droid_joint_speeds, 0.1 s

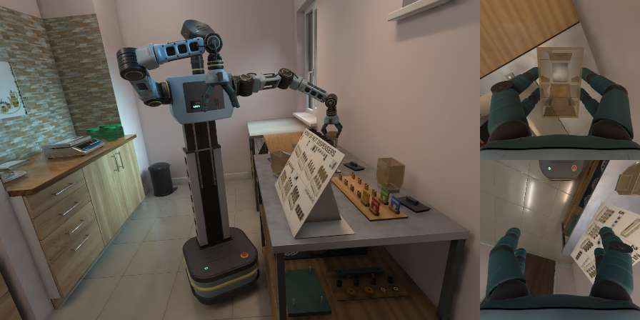R joints 116 20 -91 95 115 -96 -14, 411 -17 403, 0 0 -100, 0 100 0, 112, tips 19 -66 131, 19 66 131, -19 66 131, -19 -66 131. L joints 63 106 -105 61 -78 57 -4, 128 783 118, -17 20 -97, 76 65 0, 51, tips 19 34 131, 19 -34 131, -19 -34 131, -19 34 131. Torso joints 754. Base. Camera 1361 -313 494, -89 34 -30, 38 92 -9

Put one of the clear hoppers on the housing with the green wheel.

[0.00, 0.01, 0.00, 0.01, 0.00, 0.00, 0.00, 0.00, 0.000, 0.000, 0.000, 0.000, 0.000, 0.000, 0.000, 0.000, 0.000, 0.000, 0.000, 0.000, 0.06, 0.37, 0.54, 0.61, -0.39, 0.39, -0.12, 0.67, 0.000, 0.000, 0.000, 0.000, 0.000, 0.000, 0.000, 0.000, 0.000, 0.000, 0.000, 0.000, -0.001, 0.000, 0.000, 0.00]
